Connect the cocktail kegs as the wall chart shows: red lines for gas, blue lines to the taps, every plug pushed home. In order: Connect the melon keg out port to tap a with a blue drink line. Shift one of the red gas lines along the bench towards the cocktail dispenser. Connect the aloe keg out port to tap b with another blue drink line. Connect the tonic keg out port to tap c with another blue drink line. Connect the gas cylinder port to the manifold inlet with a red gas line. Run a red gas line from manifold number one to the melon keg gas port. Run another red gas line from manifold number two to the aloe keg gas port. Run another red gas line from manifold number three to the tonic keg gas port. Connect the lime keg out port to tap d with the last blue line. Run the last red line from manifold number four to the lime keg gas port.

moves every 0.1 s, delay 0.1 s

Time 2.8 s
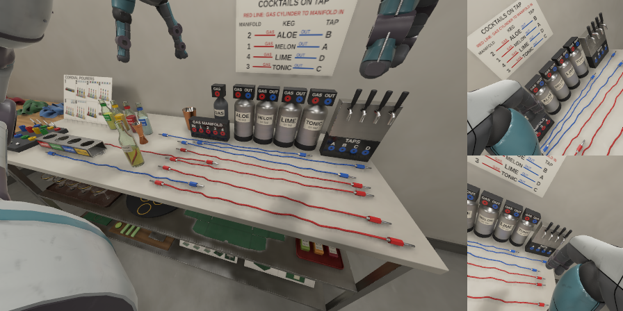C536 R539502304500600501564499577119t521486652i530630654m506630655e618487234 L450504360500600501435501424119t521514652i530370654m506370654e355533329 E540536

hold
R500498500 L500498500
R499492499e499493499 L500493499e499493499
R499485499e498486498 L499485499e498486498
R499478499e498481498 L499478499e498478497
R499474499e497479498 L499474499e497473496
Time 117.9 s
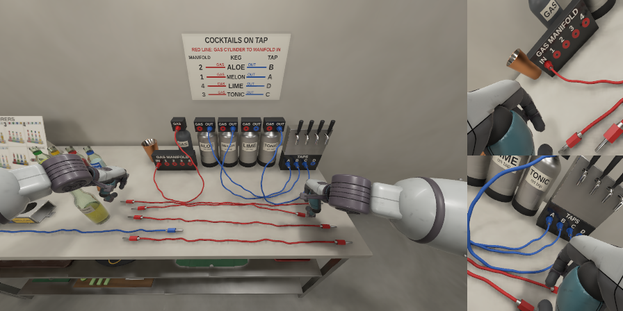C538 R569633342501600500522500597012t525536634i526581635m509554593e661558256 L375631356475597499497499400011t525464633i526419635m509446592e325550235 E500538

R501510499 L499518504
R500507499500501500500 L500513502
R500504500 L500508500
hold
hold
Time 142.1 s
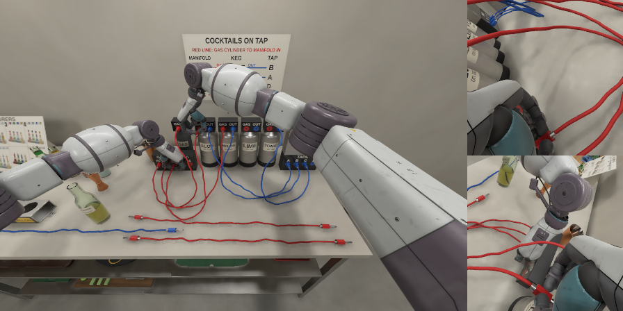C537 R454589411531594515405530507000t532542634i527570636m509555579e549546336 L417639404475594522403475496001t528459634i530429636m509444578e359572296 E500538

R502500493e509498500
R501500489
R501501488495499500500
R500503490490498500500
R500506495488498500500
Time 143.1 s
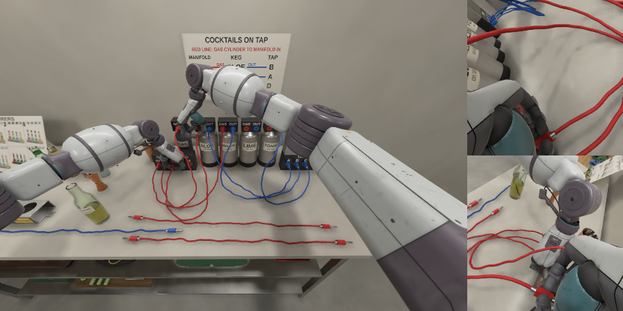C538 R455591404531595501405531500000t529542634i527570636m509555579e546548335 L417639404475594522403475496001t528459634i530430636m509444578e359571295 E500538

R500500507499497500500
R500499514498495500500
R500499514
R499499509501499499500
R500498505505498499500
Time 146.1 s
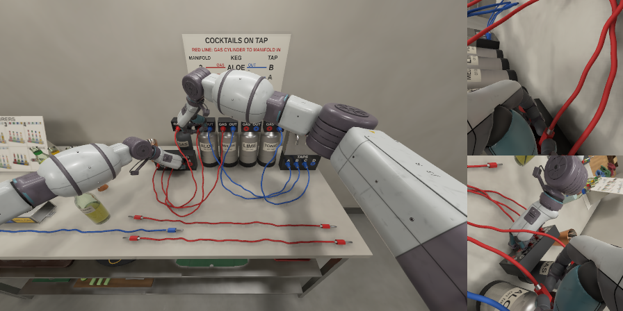C538 R454589414526582551405532497001t530542635i527571637m509555579e560547335 L417638410481572567403475499003t532460634i528429635m509444578e348575280 E500538

hold
L499500504
R501498503 L499500500
L499500498
L500500496
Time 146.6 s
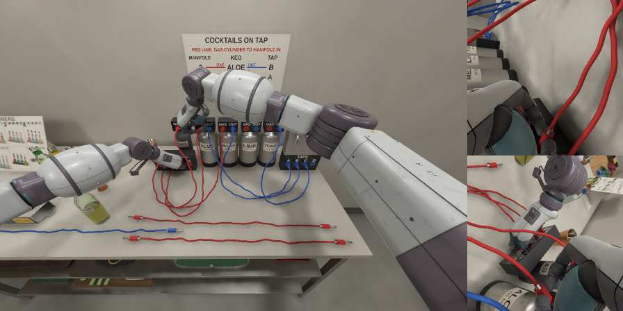C538 R454589414526582551405532497002t530542635i527571637m509555579e560547335 L417638410481571568403475498002t531459634i528429635m509444578e348575280 E500538

R502498503
hold
hold
R501499502t500511495i502490494
R500500501500500500500t500501500i500499500
Rt500499500i500501500
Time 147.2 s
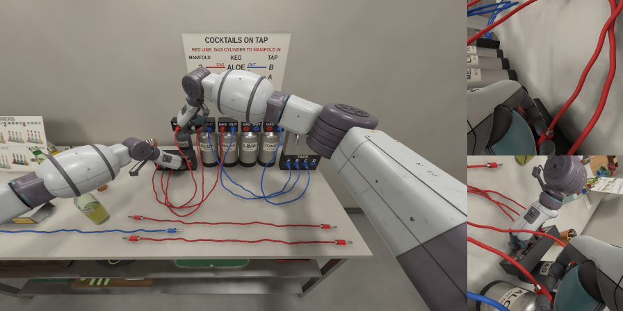C538 R454589414526582551405532497002t530541635i527571637m509555579e560547335 L417638409481571567403476498003t529459634i528429636m509444578e347575279 E500538

hold
Rt500499500i500502500 Lt498480489
R501501500t500499500
R502501497500501504500t500495500i499506500m500500501
R503501493501502508500t497493499i499507499m500499506e520507498
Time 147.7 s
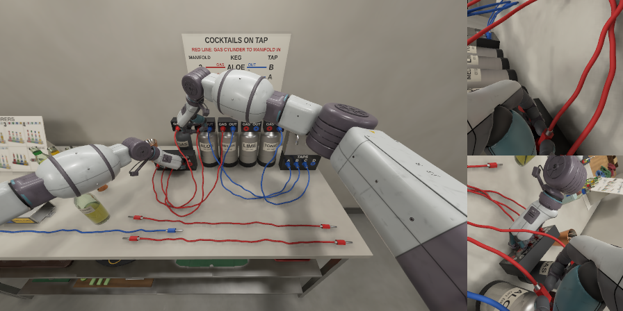C538 R454589414526582551405532497005t530539635i527573637m509555579e560547335 L417638409481571567403476498003t529459634i528429636m509444578e347575279 E500538

R504502487501502510500t495494499m500500507
R504502484501501510500t495500499i500502499m500500507
R503502486500501508500t497503499m500500507
R502502489500500505500t499504500m500499506
R500501493t500502500m500500504
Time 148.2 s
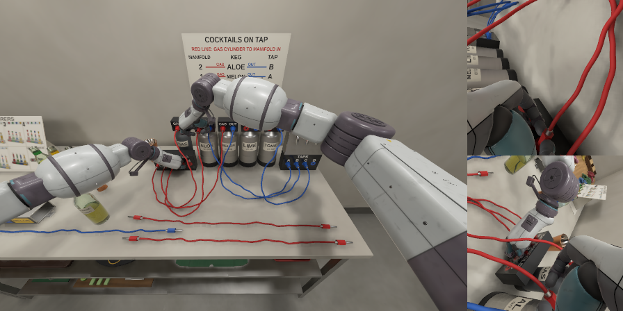C538 R455590408515585551402517500012t525535634i526580635m509555588e571552333 L417638409480571567403475498003t529459634i528429636m509444578e347575279 E500538

Rt500501500
Rm500500501
hold
Lt499480489
hold
hold
hold
R500499499
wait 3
Rt499503500i500497500
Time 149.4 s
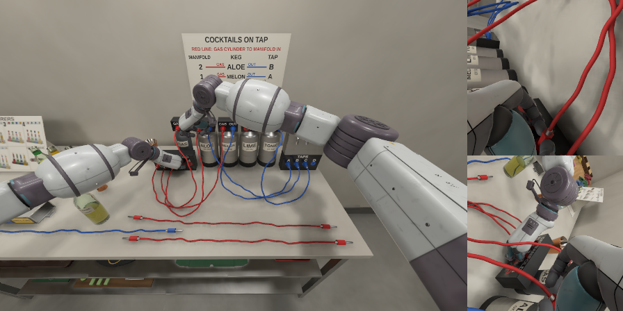C538 R455590407513585551401516499010t525537633i526580635m509554593e573553332 L417638409481571567403475498003t529459634i528429636m509444578e347575279 E500538

Rt500504500i501495500
Rt500504500i501495500
Rt500503500i501495500
Rt500503500i500495500
Rt500503500i500495500 Lt500480489
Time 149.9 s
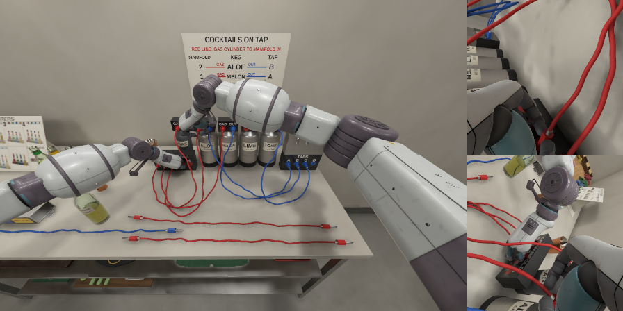C538 R455590407513585551401516499002t524541634i527573635m509554593e573553332 L417638409481571567403475498003t529459634i528429636m509444578e347575279 E500538

Rt500504500i500495500
Rt500504500i501495500
Rt500504500i501495500
Rt500500499i501495499
Rt500504498i501496498
Rt500510495i501492495m500500497
Rt501512495i502491495m500499496
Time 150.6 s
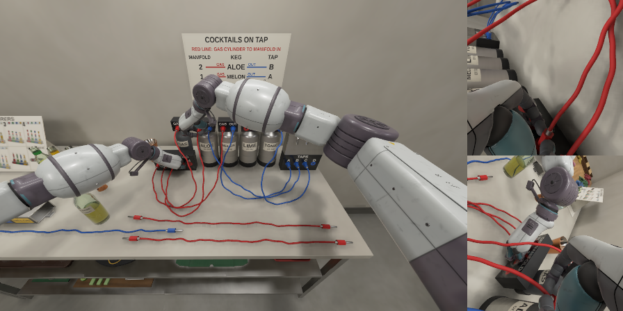C538 R455590407513585551401516499000t525544634i528567636m509554593e573553332 L417638409481571567403475498003t530459634i528429636m509444578e347575279 E500538

Rt500510495m500500496
Rm500500496
Ri500491495m500500496
Rt500510495m500500496
Ri501490495m500500496
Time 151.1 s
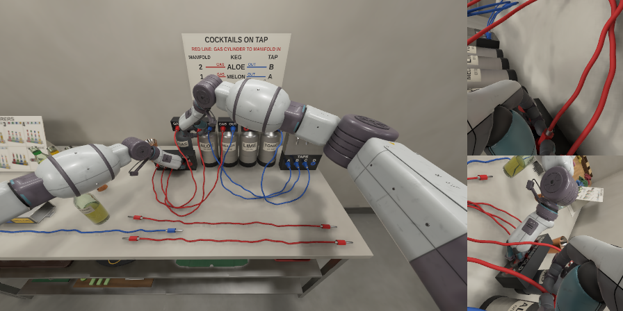C538 R455590407513585551401516499000t525546634i529567636m509554586e573553332 L417638409481571567403475498003t530459634i528429636m509444578e347575279 E500538

Rm500500496
R500499501m500500496
R500499503m500501497 Lt501480489
R500499505
R501499507t500514493i502488493m500501499
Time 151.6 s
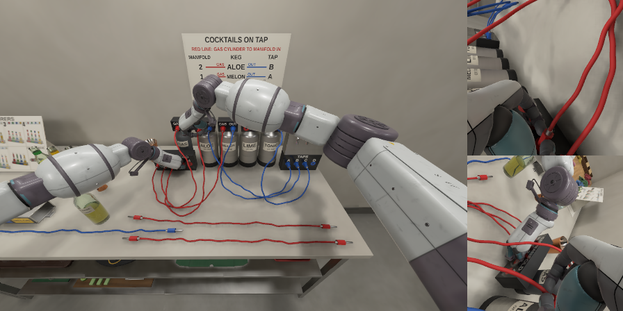C538 R455590407513585551401516499000t525546634i528566636m509554580e572553332 L417638409481571567403475498003t530459634i528429636m509444578e347575279 E500538

R501500508t501515492i503486492m500501499
R501500510t501517491i503484491
R502500511t502519490i504483490
R502500512i504483489
R501500511
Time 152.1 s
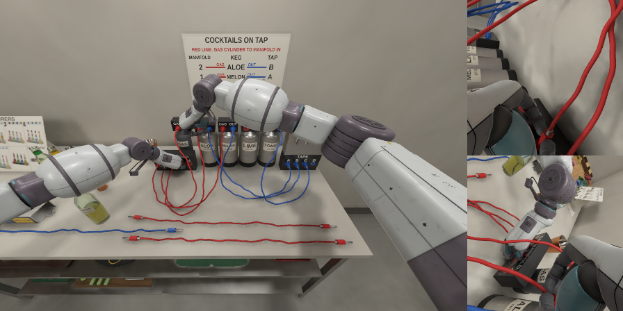C538 R455590409513585551401516499000t526546633i528566635m509556579e571554333 L417638409481571567403475498003t530459634i528429636m509444578e347575279 E500538

R501500511
R501500511
R502500513500501500500
R502500515t501519490
R500501502500500500500 L500501502
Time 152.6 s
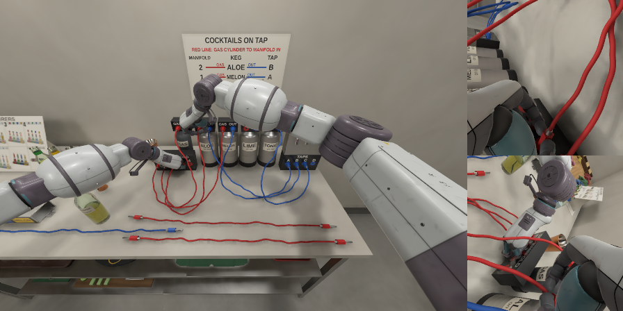C537 R454590412513585551401516499000t526546632i528566634m509556579e570554334 L417638410481571568403475498003t530459634i528428636m509444578e347575280 E500538

R501500501
L500501501
hold
R500501504
hold
R500501501500500500500
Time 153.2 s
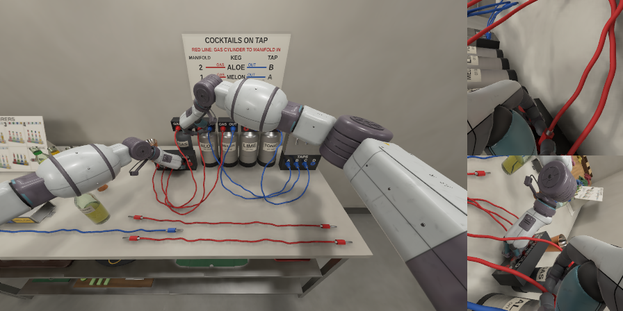C538 R454590411513585551401516499000t526546633i528566634m509556579e570554333 L417638410481571567403475498003t531459634i528429636m509444578e347575280 E500538

Lt501480490
hold
hold
hold
R500501501
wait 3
Rt501518491i503484491 Lt501487494i502512493
R500500501t500509495i501494495m500499505 Lt500498499i500502499
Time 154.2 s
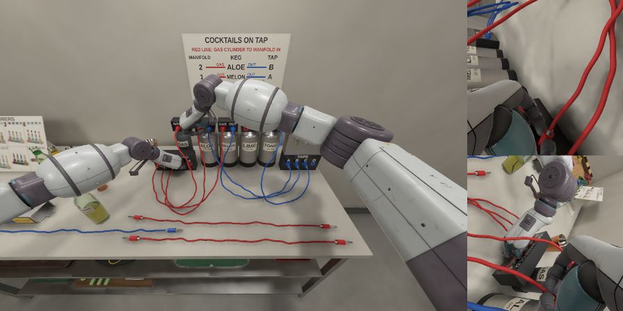C538 R454590410513585551401516499000t526546633i528566634m509556579e571554333 L417638410481571567403475498003t531459634i528429636m509444578e347575279 E500538

R500496500t499496499i499508499m500501508 L501496496t500501500i499500500
R500492500499501500500t499490501i498514501m500499512 L502489488i499499500
R499489497t499489501i498514501m500497506 L503480481500499500500t500501500i500499500
R499488493500502500500i499508501m500499506 L503473475i500498500m500500501
R501489491500503501500t500498500i500502500 L503468470499498499500t497504500i499494500m500501506
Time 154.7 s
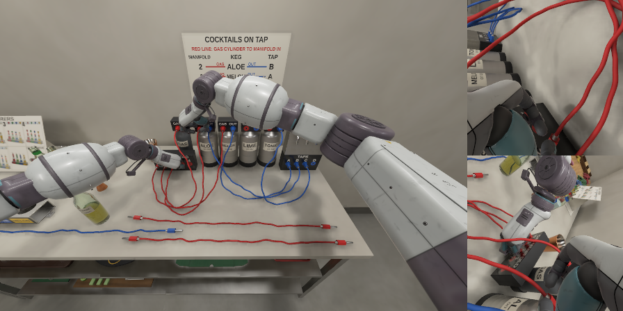C538 R454587409513585551401516500010t524537633i526580635m509553590e571553333 L418632404480571567403475497005t531461634i528427636m509444578e345573276 E500538

R503489490499504502500 L502464465499497498500t495505499i498492499m500501507
R508492488499505502500 L500460460498495497500t495503499m500500507
R513494485499508502500 L497459456498493496500t496500499m500500507
R524498478498512504500 L493462455497489494500t498499500m500500507e480476465
R535501472497515505500 L489470456495486493500m500501505e482477465
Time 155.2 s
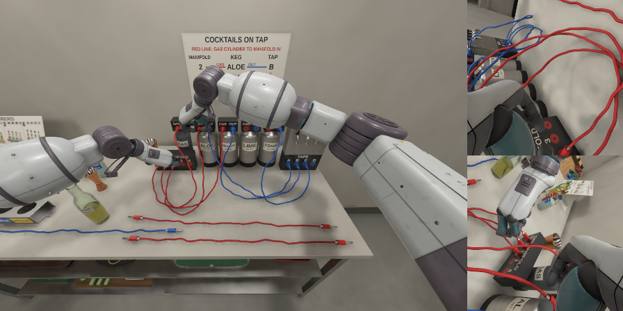C538 R459583403516586548401512510011t524536633i526581635m509554593e576551332 L418613383478573564403480489012t525464633i526419635m509445589e335564263 E500538

R546507468496517505500 L487480464495485492500
R551510467496518506500e553509479 L487491471495484492500
R553514467496518506500e554511475 L486500478495483492500
R554516468496518505500e552512473 L486504481495484492500
R555519468496517505500e550514470 L487507483495484492500
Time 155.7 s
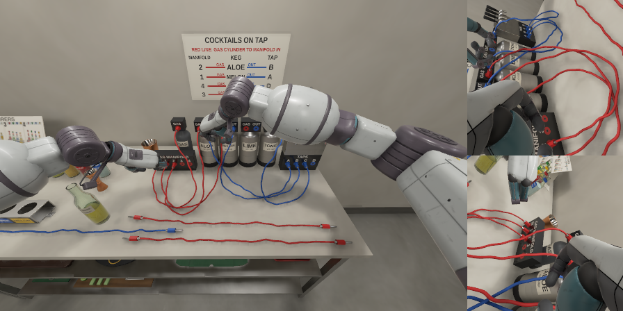C538 R483588386519591538408503540011t524536633i526581635m509554593e601556323 L410607366472582550407491463011t524464633i526419635m509446592e328556247 E500538

R555519469496517505500e549513467 L489508484495485492500
R555519470496517505500e547512464 L490509485496485493500
R555521471496516505500e546512460 L490510486496485493500
R555522471496516504500e546510457 L492510486496486493500
R555522472496516504500e543506455 L492510486496486493500
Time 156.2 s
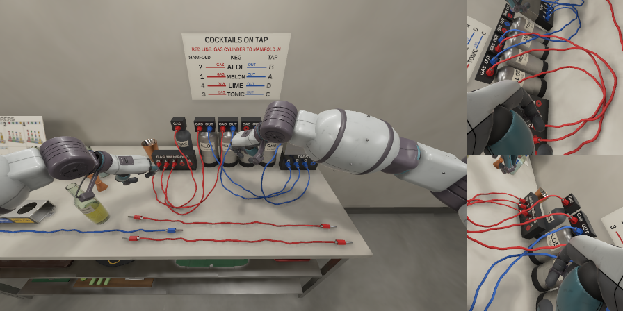C538 R512598370519595527424497565011t524536633i526581635m509554593e627563304 L405612358473589536420500440011t524464633i526419635m509446592e326553238 E500538

R555523472496516504500e542504452 L491511486496486493500
R555522472496516505500e540502448 L491511486496486493500
R555523472496516505500e538499446 L492511486495485493500
R555522472497517505500e535495444 L492510486496485493500
R555524472497517504500e532492443 L492512486496485493500
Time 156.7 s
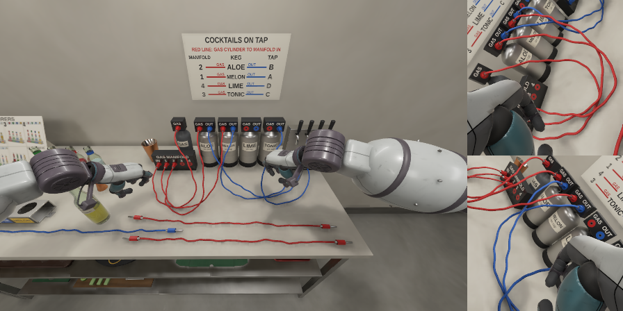C538 R541610355516598516446495584011t524536633i526581635m509554593e649565278 L401617350478595522439504421011t524464633i526419635m509446592e325550231 E500538

R555522472497517505500e529488440 L491511487496485493500
R553522472496516505500e525484442 L492511487495485493500
R550521474496516505500e521480446 L492511487495486493500
R546519477497515504500 L493511489496486493500
R542518478497514504500 L493511491497487494500
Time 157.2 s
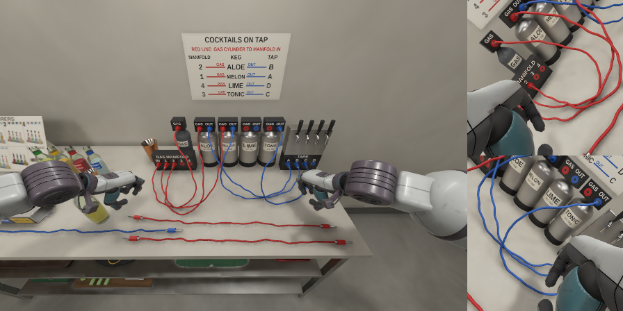C538 R568621340509599506474496597011t524536633i526581635m509554593e664558247 L397623342486599509462504407011t524464633i526419635m509446592e324547226 E500538

R537518480497514504500 L494511492497488494500
R534516483497513504500 L494511493497489495500
R529516485498512504500 L495514496496489495500
R525517488498511503500 L496516498497490495500
R517517492498509502500 L497518501498492496500
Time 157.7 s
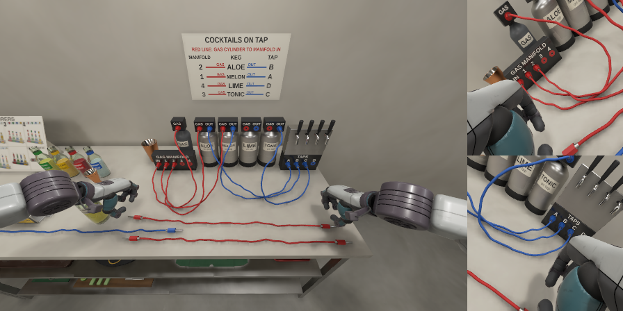C538 R586630330502600501497499600011t524536633i526581635m509554593e668549228 L395630339496600501483501401011t524464633i526419635m509446592e324546224 E500538

R510517495498507502500 L498520502498494498500
R504515498499504501500 L499519502499496499500
R502512499 L499514502
R500506500 L500507501
L500502500500500500500
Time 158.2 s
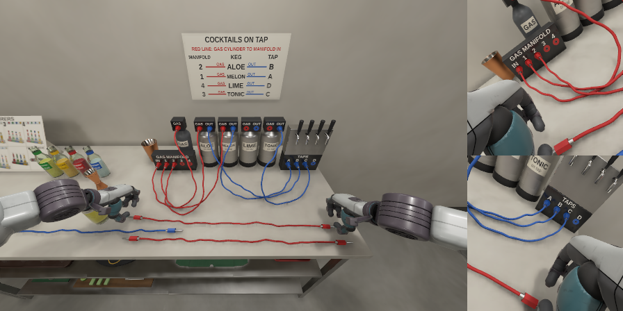C538 R590638328500600498506502600011t524536633i526581635m509554593e668548225 L394638339499600499491499400011t524464633i526419635m509446592e324549226 E500538

hold
hold
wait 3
R500501501
hold
hold
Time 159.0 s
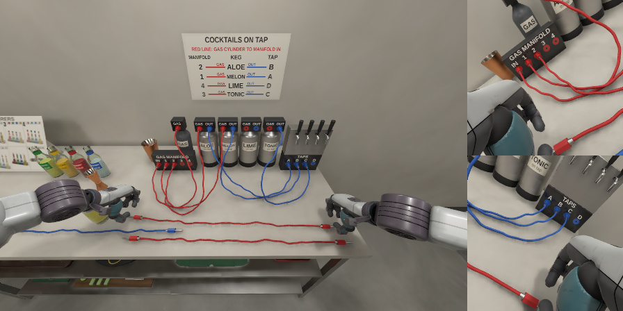C538 R589638329500600498506502600011t524536633i526581635m509554593e668549226 L394639339499600499491499400011t524464633i526419635m509446592e324549226 E500538

hold
R496505501t500498500i500501500 L505505498t500502500i500498500
R493512502i500502500 L510511497500501499500
R493518502501500501500 L510517498499501499500
R496519501 L506518500
R498517500t500499500 L503517499
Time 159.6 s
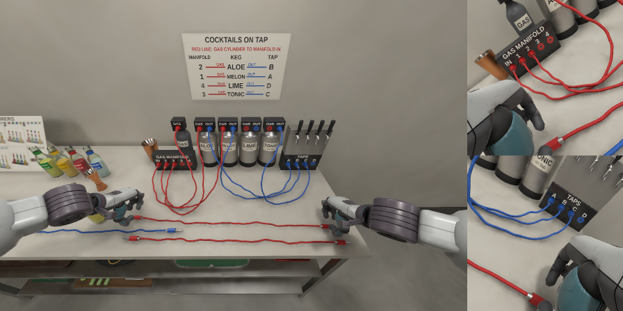C538 R587643329499600499506501600014t524534633i526583635m509554593e668551229 L397643338500600499490499400014t524466633i526417635m509446592e324551228 E500538

R499515500 L502514498
R500511500 L501510499
R500508500 L500507500
R500504500 L500504501
L500502500
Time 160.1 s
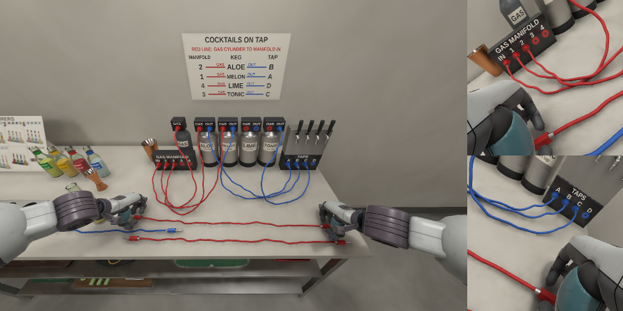C538 R587650330499600499506501600015t524534633i526583635m509554593e667554231 L398649338500600499490499400014t524466633i526417635m509446592e325554230 E500538

hold
hold
Rt500503500i500497500 Lt500496500i500503500
Rt500505500i500495500 Lt500495500i501505500
hold
Ri501495500 Li501505500
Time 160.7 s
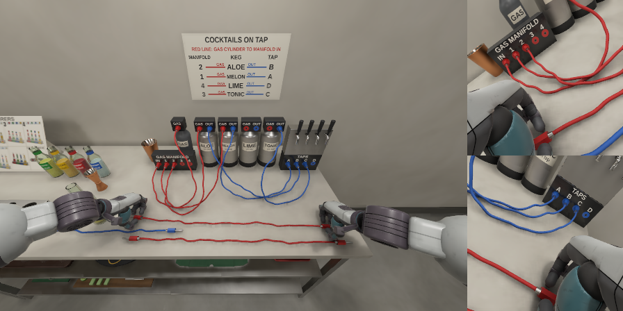C538 R587650329499600499506501600009t524537633i526579635m509554593e667555231 L398650338500600499490499400008t524462633i526421635m509446592e325554230 E500538

Ri501495500 Li500505500
Rt500501500i501495500 Lt500499500i500505500
Rt499502500i500495500 Lt500497500i500505500
Rt500503500i500495500 Lt500496500i501505500
Rt500504500i500495500 Lt500500499i500501500
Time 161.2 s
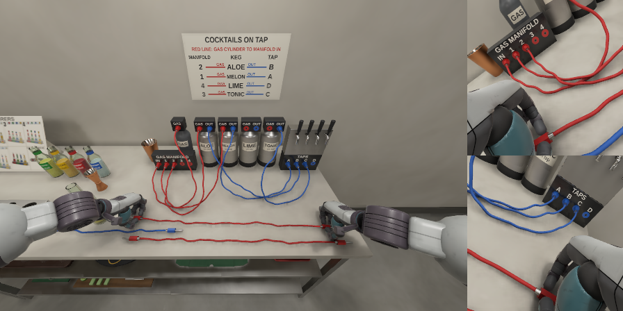C538 R587650329499600499506501600003t524540633i527572635m509554593e667555231 L398649338500600499490499400002t524460634i527428636m509446592e325554230 E500538

Rt501503499i501497499m500500499 Lt500497498i500503498m500500499
Rt501510495i502491494m500500497 Lm500500498
R500501500t502517491i503485490m500499496 Lt500496498i501504498m500500497
Rt502519490i503483489m500500496
Rt503520490i504482489m500500496
